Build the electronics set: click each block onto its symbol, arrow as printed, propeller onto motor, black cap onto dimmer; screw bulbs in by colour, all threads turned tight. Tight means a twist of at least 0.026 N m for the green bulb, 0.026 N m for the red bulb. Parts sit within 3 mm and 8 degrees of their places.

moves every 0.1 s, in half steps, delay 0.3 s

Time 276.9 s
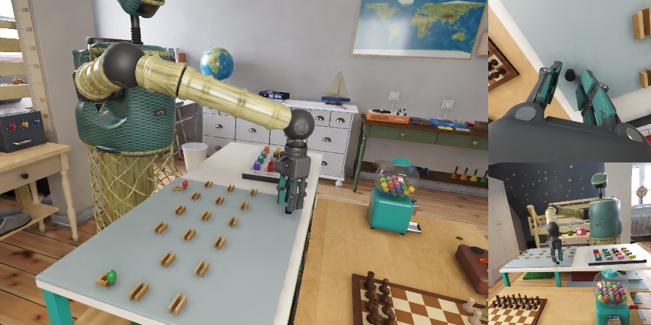C521 R538605435500600500452500588038e423514442

R501498502500500500462
hold
hold
hold
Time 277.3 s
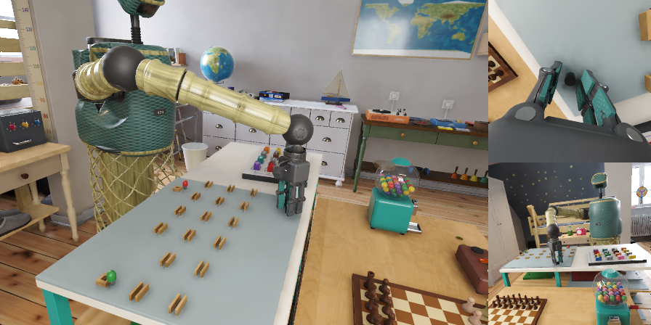C521 R538608435500600500452500588038e423515441

hold
hold
R500484500
R501464502
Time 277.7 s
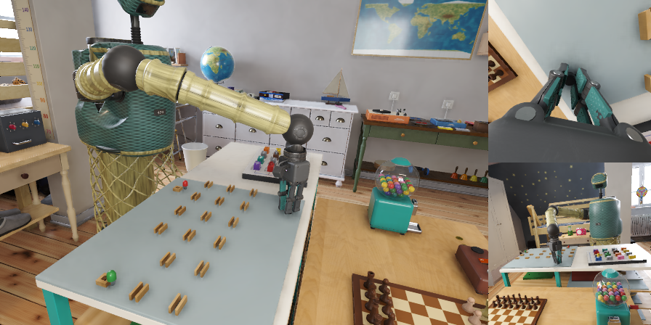C521 R538608435500600500452500588016e423515441

R499434509e492468501
R500416519e489458504
R501412542e492450509
R501428569e498452513
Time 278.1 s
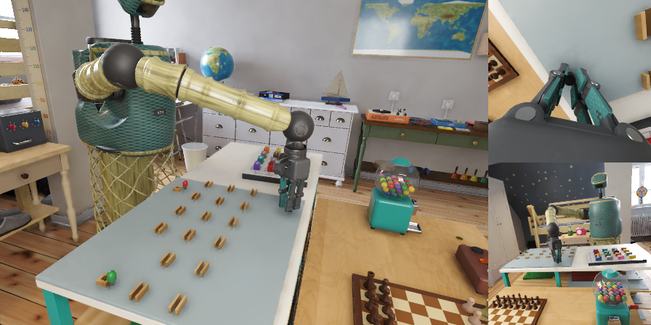C521 R538604435500600500452500588016e422513441

R501454590e505460517
R503478602e512472519
R502494606e517478520
R502498606e520478523
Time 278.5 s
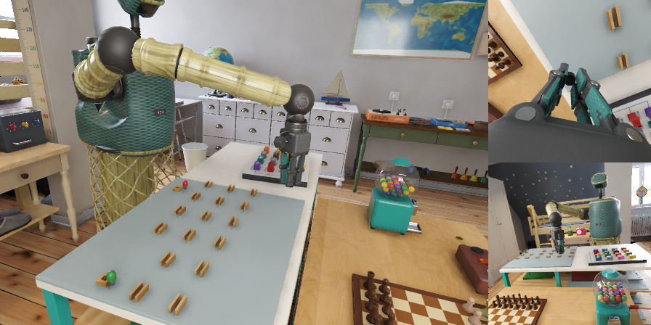C521 R538587444501600500452500588016e420503443

R503502608e522484524
R503502608e526486528
R502500606e526484529
R503498608e529484533
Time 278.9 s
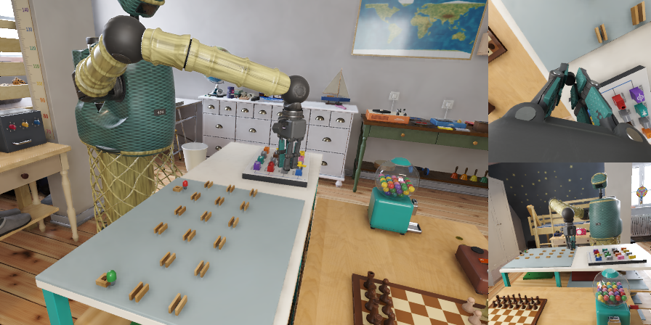C521 R539584466500600499452501588016e423497447

R503498610e532486536
R503502608e533488538
R502500606e534488540
R502498606e535488544
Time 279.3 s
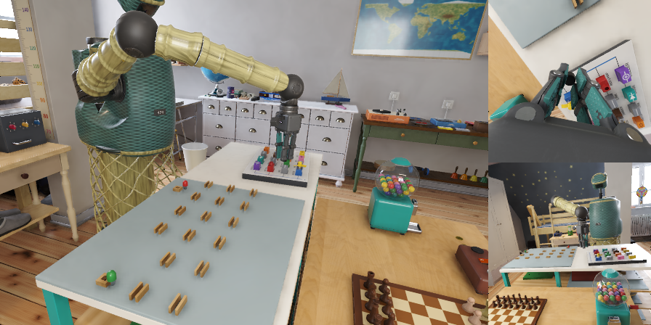C521 R539584490500600500452500588016e429493454

R500500607e535490545
R500502607e537490549
R502500606e537492551
R502500606e538494553
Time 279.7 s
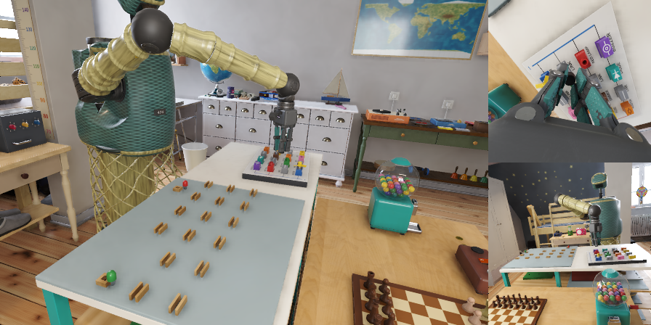C521 R540584513500600500452500588016e437490463

R502504592e532496549
R501506575e527500540
R501508550
R501508529
